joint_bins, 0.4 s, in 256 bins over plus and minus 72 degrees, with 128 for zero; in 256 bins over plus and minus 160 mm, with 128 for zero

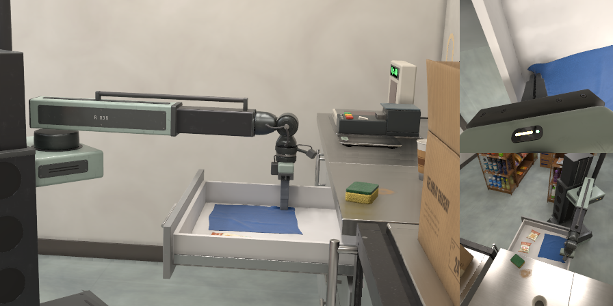R joints 48 216 0 -90 -5, 547 -544 14, 0 -1 -100, -68 -73 0, 2. Torso joints 498. Camera -856 -1952 593, 63 75 -21, 77 -64 3

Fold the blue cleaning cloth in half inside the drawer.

135 126 146 128 121 0 128
